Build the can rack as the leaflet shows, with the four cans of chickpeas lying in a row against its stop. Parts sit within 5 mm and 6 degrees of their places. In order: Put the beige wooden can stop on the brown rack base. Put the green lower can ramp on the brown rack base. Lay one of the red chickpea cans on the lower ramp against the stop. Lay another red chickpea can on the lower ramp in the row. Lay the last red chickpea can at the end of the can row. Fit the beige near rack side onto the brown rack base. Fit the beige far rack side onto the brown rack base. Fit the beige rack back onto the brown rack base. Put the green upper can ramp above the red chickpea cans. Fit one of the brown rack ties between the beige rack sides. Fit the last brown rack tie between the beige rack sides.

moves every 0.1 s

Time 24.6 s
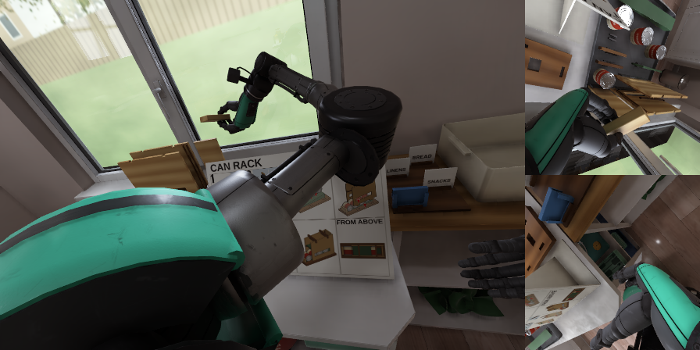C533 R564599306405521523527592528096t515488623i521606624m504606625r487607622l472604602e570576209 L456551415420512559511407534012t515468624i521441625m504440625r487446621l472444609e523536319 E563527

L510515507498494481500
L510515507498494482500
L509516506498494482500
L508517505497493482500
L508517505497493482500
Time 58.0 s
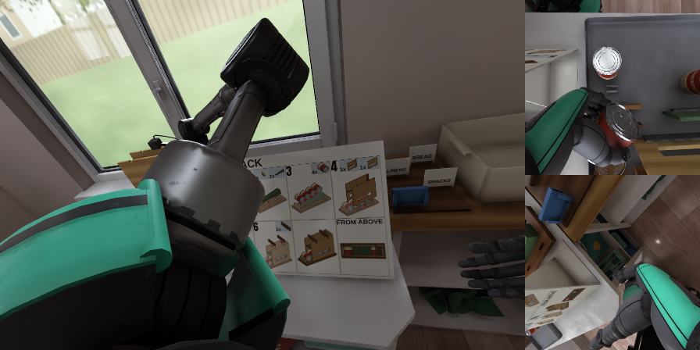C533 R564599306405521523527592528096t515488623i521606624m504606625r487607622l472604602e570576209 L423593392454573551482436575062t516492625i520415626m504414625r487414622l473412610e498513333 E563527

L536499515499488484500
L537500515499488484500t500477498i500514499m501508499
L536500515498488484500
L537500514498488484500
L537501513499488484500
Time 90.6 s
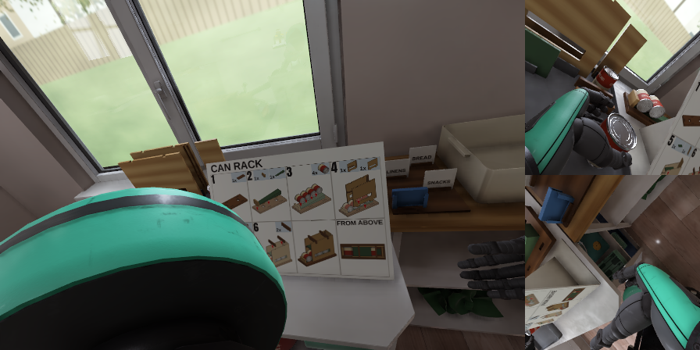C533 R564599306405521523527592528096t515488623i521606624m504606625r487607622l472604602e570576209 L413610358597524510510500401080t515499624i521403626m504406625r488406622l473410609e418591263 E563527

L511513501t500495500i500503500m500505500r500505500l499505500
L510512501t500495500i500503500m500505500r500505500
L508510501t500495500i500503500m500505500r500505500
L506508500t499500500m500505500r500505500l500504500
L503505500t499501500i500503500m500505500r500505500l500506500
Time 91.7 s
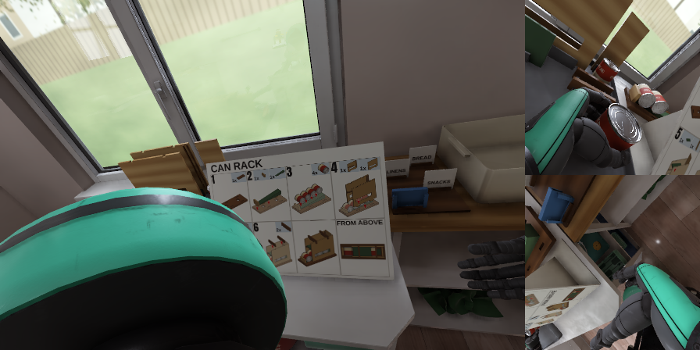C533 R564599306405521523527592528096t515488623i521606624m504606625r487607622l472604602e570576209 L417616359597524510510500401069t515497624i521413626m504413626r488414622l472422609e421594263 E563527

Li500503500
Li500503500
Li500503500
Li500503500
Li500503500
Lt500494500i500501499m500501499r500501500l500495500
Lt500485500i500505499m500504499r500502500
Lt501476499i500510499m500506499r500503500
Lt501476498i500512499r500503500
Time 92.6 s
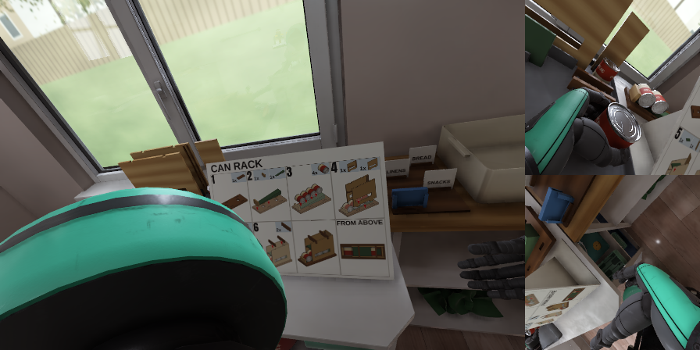C533 R564599306405521523527592528096t515488623i521606624m504606625r487607622l472604602e570576209 L417616359597524510510500401063t515493625i521416625m504415625r488415622l472417609e421594263 E563527

Lt501476498i500515499m500508500l500502500
L500498500r500504500
L501493501500501500500m500508499
L501487502501502501500l500502500
L503481505502504503500
L505478507504506506500
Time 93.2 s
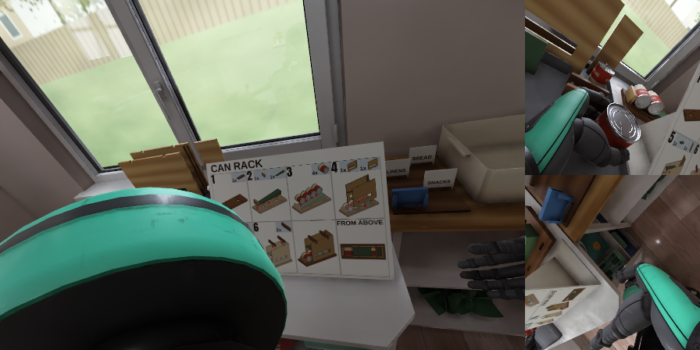C533 R564599306405521523527592528096t515488623i521606624m504606625r487607622l472604602e570576209 L418612359596526508508501400063t514494625i521417625m504416625r487415622l473420609e420593263 E563527

L508476511506509508500
L510476513507511510500
L512477515508512511500
L513478516508512512500
L514480516508512512500
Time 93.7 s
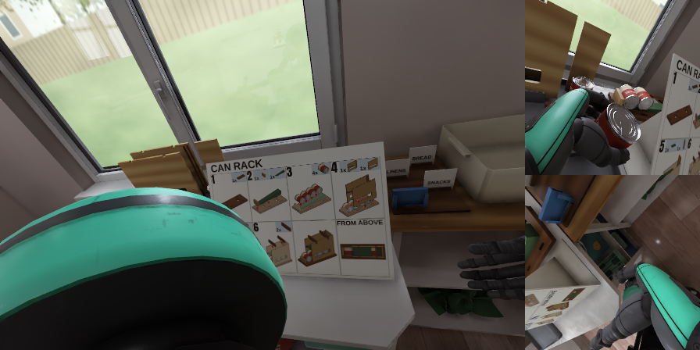C533 R564599306405521523527592528096t515488623i521606624m504606625r487607622l472604602e570576209 L424600367589545492484514402063t514494625i521417625m504416625r487415622l473420609e414588272 E563527

L514480516507513511500
L515481516507513511500
L516482517507513511500
L518483517507513511500t503475498l500499500
L520484517507513511500
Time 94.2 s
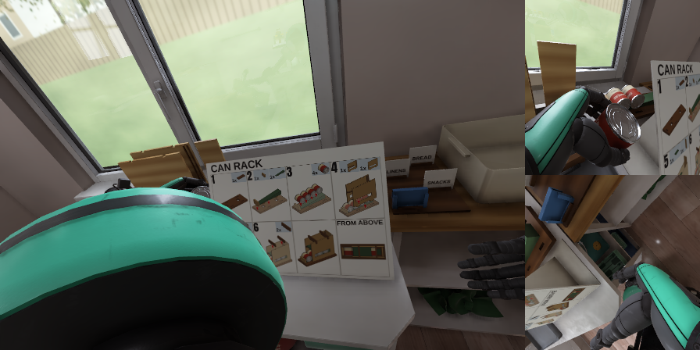C533 R564599306405521523527592528096t515488623i521606624m504606625r487607622l472604602e570576209 L432592375574564479458520412062t515494625i521417625m504416625r488416622l473420609e410581285 E563527

L521485516507513511500
L522486516508514511500
L524486516508514511500
L526487516507514511500e500481528
L528488515507514510500
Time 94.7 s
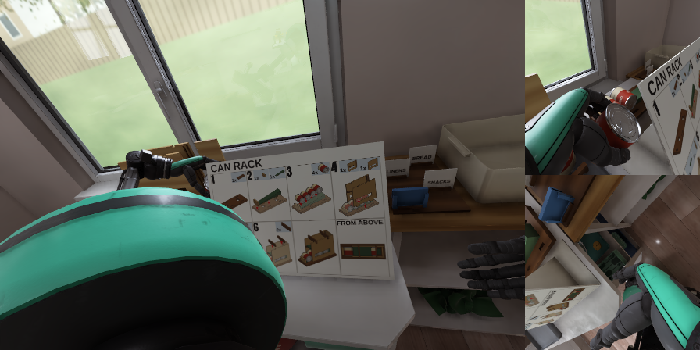C533 R564599306405521523527592528096t515488623i521606624m504606625r487607622l472604602e570576209 L444586384553580472433520428062t516494625i521417625m504416625r488416622l473420609e410573300 E563527

L530489515507514510500t501476498l500501500
L533490514508514509500
L535491514508514509500
L538492513508514509500
L541493512508514508500
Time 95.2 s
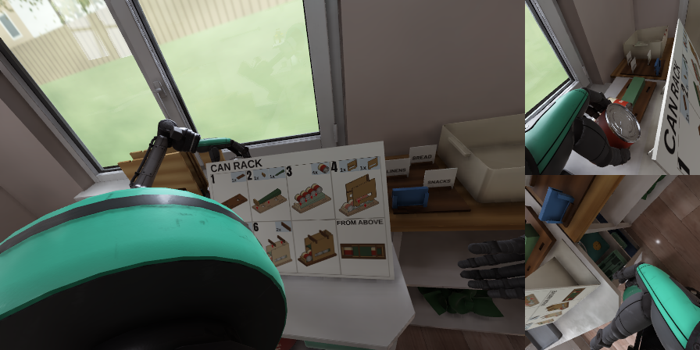C533 R564599306405521523527592527096t515488623i521606624m504606625r487607622l472604602e570576209 L462582391531591473414515451062t516494625i521417625m504416625r488416622l473420609e415565314 E563527

L544495511508514508500e513481525
L546496510509515507500t500475497l500499500
L548499509509515506500
L549501509509515505500
L549504509509515505500
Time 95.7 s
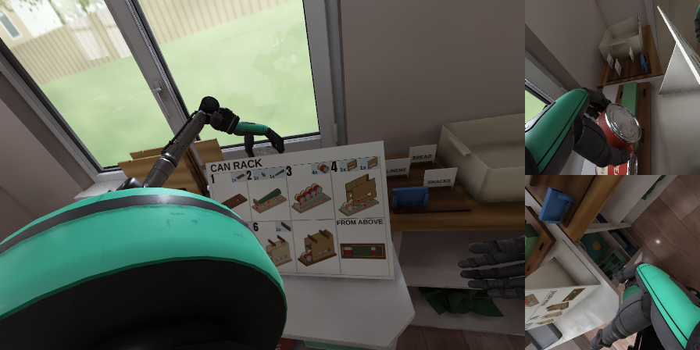C533 R564599306405521523527592527096t515488623i521606624m504606625r487607622l472604602e570576209 L486583397513597481403509479063t516494625i521417625m504416625r488416622l473420609e424555327 E563527

L548508508510516504500
L545512506510516503500
L541516504510515502500
L535520502510515502500
L530522499510515502500
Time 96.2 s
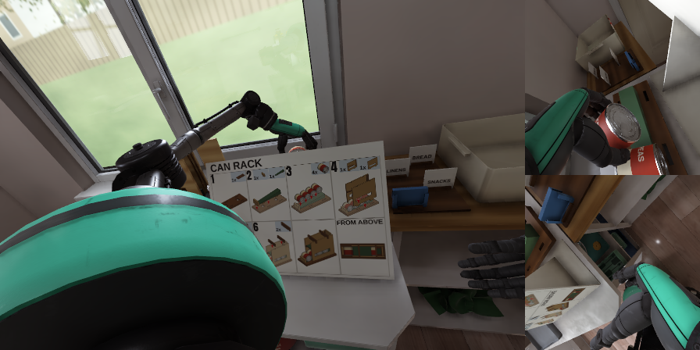C533 R564599306405521523527592527096t515488623i521606624m504606625r487607622l472604602e570576209 L508592400503600495400503509063t516494625i521417625m504416625r488416622l473420609e436542337 E563527

L524524496510514501500
L519524494510512500500
L512522493508509500500
L506518491505506500500t499476498l500501500
L502513492503503500500
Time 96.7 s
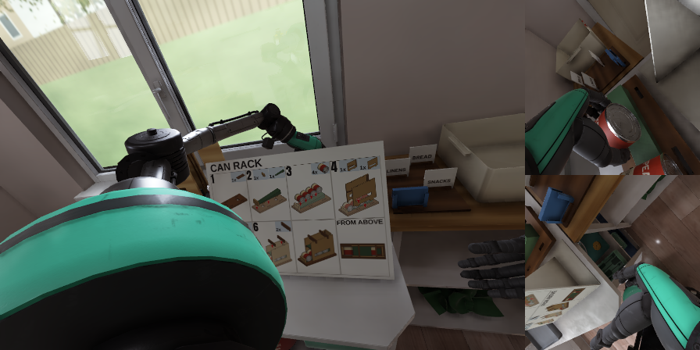C533 R564599306405521523527592527096t515488623i521606624m504606625r487607622l472604602e570576209 L515604397501600508404499527063t515494625i521417625m504416625r488416622l473420609e441538339 E563527

L499508493
L499503496
L499500499500500499500
hold
L500498499
hold
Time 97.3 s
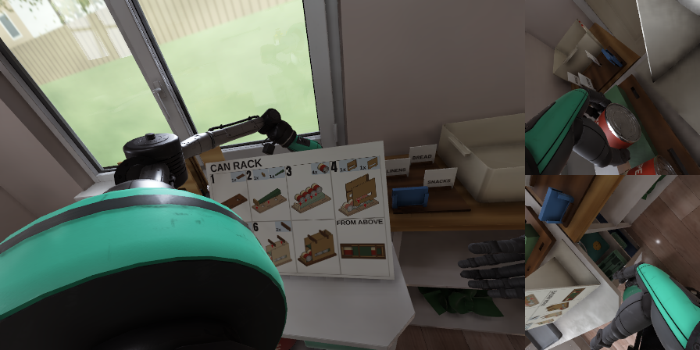C533 R564599306405521523527592528096t515488623i521606624m504606625r487607622l472604602e570576209 L515605395502600509404499527063t515494625i521417625m504416625r488416622l473420609e439539339 E563527

hold
L500498500
hold
L500499500500501500500
L500501499
L500502499500501501500
L500502499499501501500
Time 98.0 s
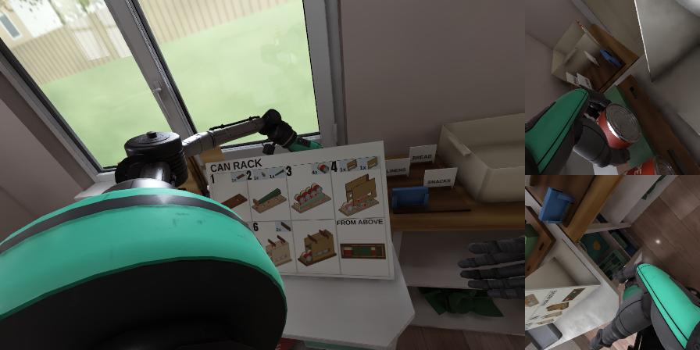C533 R564599306405521523527592528096t515488623i521606624m504606625r487607622l472604602e570576209 L515606395501600508404499528063t515494625i521417625m504416625r488416622l473420609e440539339 E563527

L500502499
L500502498
L499503497
L499503496
L499503496
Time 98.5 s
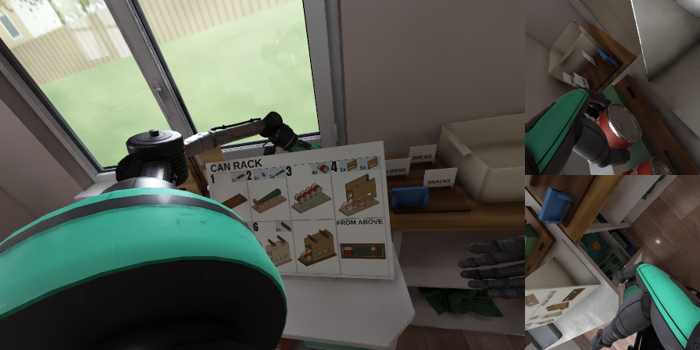C533 R564599306405521523527592528096t515488623i521606624m504606625r487607622l472604602e570576209 L515608394501600508404499529063t515494625i521417625m504416625r488416622l473420609e441539339 E563527

L499503497
L499503497
L499503497
L499503497
hold
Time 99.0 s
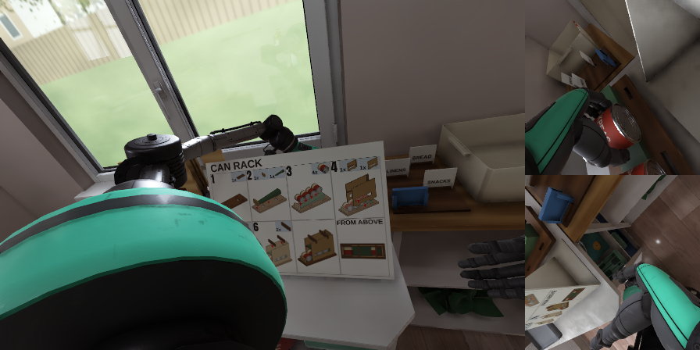C533 R564599306405521523527592528096t515488623i521606624m504606625r487607622l472604602e570576209 L514610393501600508404499529062t515494625i521417625m504417625r488416622l473419609e439540339 E563527

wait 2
Lt500487500i500507500m500503500r500502500l500501500
Lt501500500i500500501m500501500r500501500l500500501
Lt500501500i500499500m500499500r500499500l500499500
Lt500501500i500498500m500498500r500498500l500498500
L500499500t500501500i500498499m500497500r500497500l500497499
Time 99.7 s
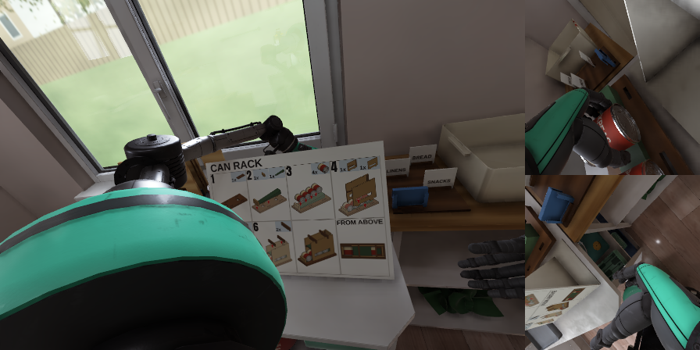C533 R564599306405521523527592528096t515488623i521606624m504606625r487607622l472604602e570576209 L514610393501600508404499529067t515497624i520415626m504415625r487415622l473417609e439540339 E563527

Lt500502500i500497500m500497500r500496500l500497500
Lt500502500i500497500m500497500l500497500
hold
L500499500
hold
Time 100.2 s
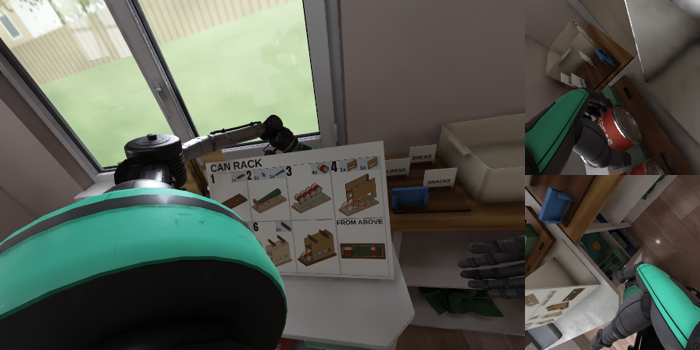C533 R564599306405521523527592528096t515488623i521606624m504606625r487607622l472604602e570576209 L514610393501600508404499529073t515500624i521412626m504412625r487411622l473414609e439540339 E563527

hold
L501495502t500506500i500492500m500492500r500492500l500490498
L501490505t500510499i500489500m500487500r500486500l499485495
L502487508i500492500r500489500
L502487508t500503500i500494500
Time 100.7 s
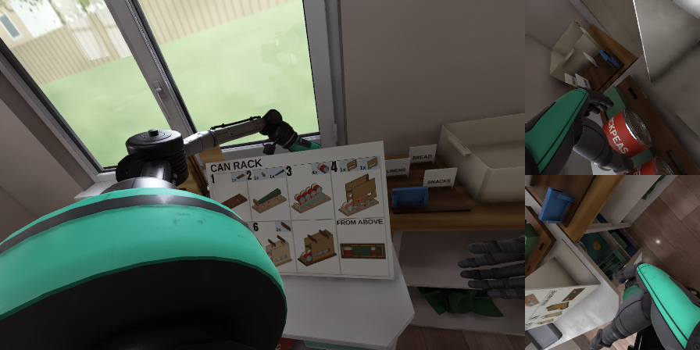C533 R564599306405521523527592528096t515488623i521606624m504606625r487607622l472604602e570576209 L515606395501600508404499529093t515508624i521401626m504399625r487398622l472402605e441538339 E563527

L502488508
L502488508
L503488509
L503487509501500499500
L501485511
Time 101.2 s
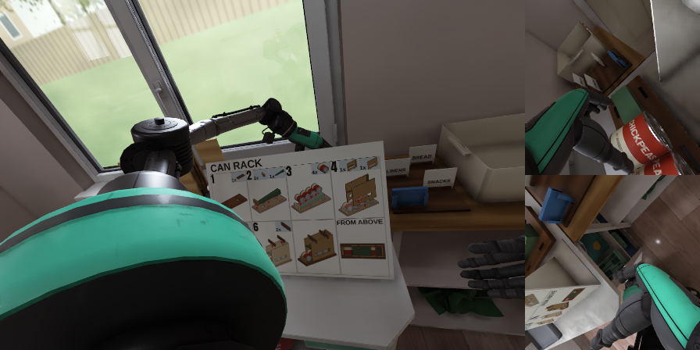C533 R564599306405521523527592528096t515488623i521606624m504606625r487607622l472604602e570576209 L516600399502600508404499529095t515509624i521399626m504399625r487398622l472401605e445534341 E563527

L498482513501498498500
L492479514503496495500
L484477514504494492500
L475476513506492491500e467531487
L467477511508490491500e464538482
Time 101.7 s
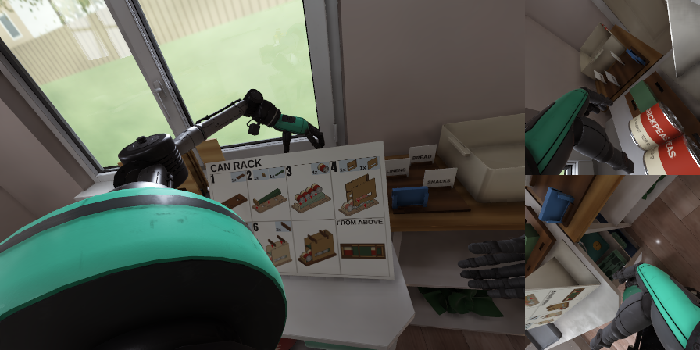C533 R564599306405521523527592528096t515488623i521606624m504606625r487607622l472604602e570576209 L509588408512598516402509519095t515509624i521399626m504399625r487398622l472401605e438540338 E563527

L458478508510490494500
L453478505512490497500
L450481503513491501500
L448486502514492504500
L448491500515494506500e477519473
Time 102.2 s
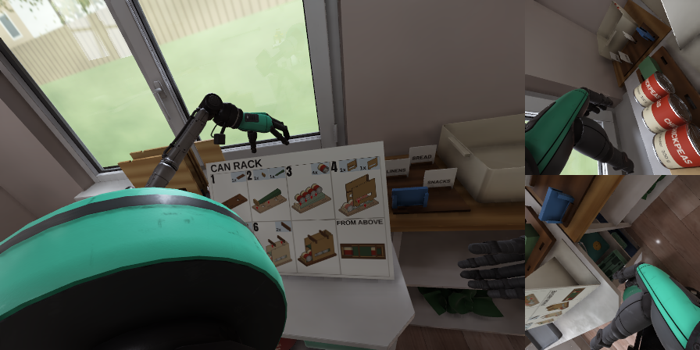C533 R564599306405521523527592528096t515488623i521606624m504606625r487607622l472604602e570576209 L483578411509591541400508505095t515509624i521399626m504399625r487398622l472401605e423558325 E563527

L448495498516495507500e477516471
L449499496517495507500
L451503494517494507500
L454507493517493505500
L457510492517493504500
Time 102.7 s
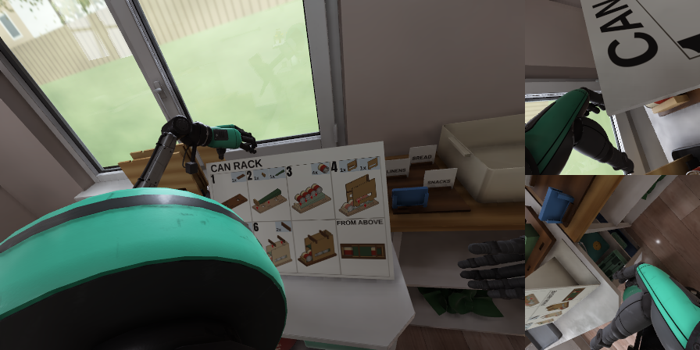C533 R564599306405521523527592528096t515488623i521606624m504606625r487607622l472604602e570576209 L456579409494574567400498494095t515509624i521399626m504399625r487398622l472401605e412569307 E563527

L461513491517492504500
L464515490517491504500
L468519491517490503500
L473523492516490502500
L477526494516490502500
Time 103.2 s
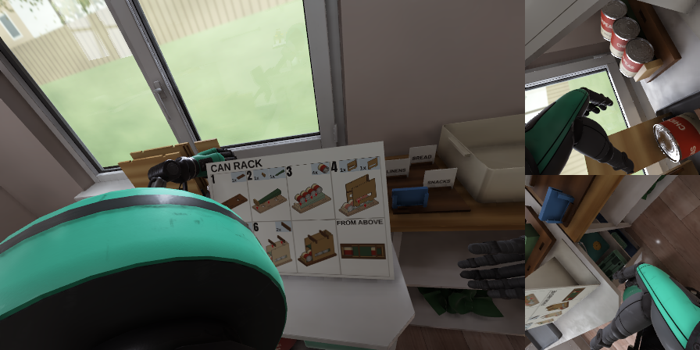C533 R564599306405521523527592528096t515488623i521606624m504606625r487607622l472604602e570576209 L438588406477550583403497476095t515509624i521399626m504399625r487398622l472401605e412583285 E563527

L480528496515490502500
L484528499513492501500
L489526502510494501500
L493520504506496501500
L496513504503498501500
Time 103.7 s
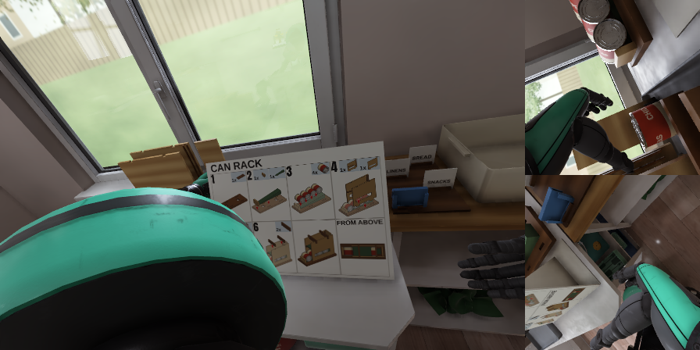C533 R564599306405521523527592528096t515488623i521606624m504606625r487607622l472604602e570576209 L432599406467534588407500465095t515509624i521399626m504399625r487398622l472401605e419592274 E563527

L497507502
hold
L500500500
hold
L500501501t500497500m500504500r500502500l500503502
L499505503t500495500i500502500m500506500r500504500l500505502
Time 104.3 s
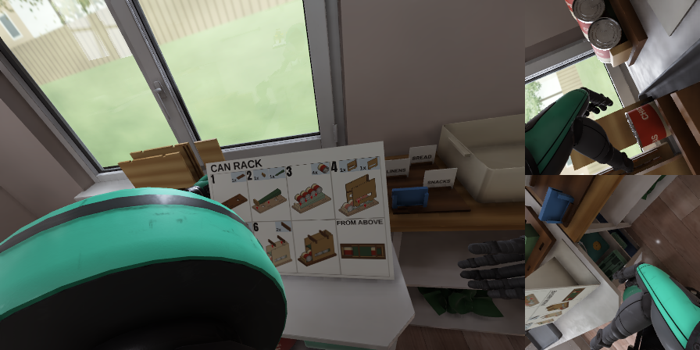C533 R564599306405521523527592528096t515488623i521606624m504606625r487607622l472604602e570576209 L431601407466534588407500464091t515506624i521399626m504401625r487399622l472403606e419592274 E563527

L497509506500499499500t500495500m500506500r500504500
L496513508t500495500i500503499m500506500r500504500
L496515510t500495500i500503499m500506500r500504500l500505502
L496515510t500495500i500504500m500505500r500504500l500510502
L497514509t500495500i500506500m500505500r500504500
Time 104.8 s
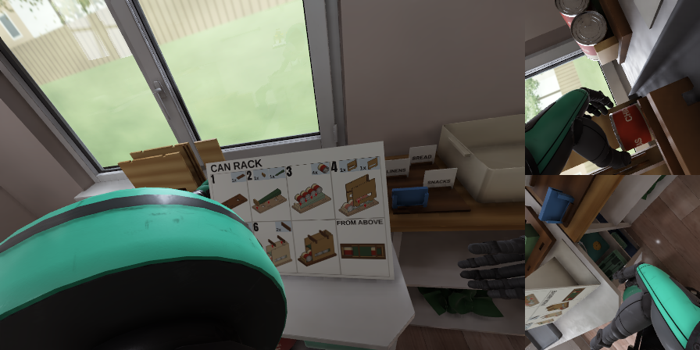C533 R564599306405521523527592528096t515488623i521606624m504606625r487607622l472604602e570576209 L429609412466534588407501463075t515498624i521405625m504410625r488406622l473414609e419592278 E563527

L497513509t500495500i500506500m500505500r500504500l500506500
L496513508t500495500i500505500m500505500r500504500l500504500
L497511507t500501500i501506500m500505500r500505500l500505500
L498508505t500501500i501506500m500500501r500505500l500505500
L499504503i500505500m500499500r500505500l500505500
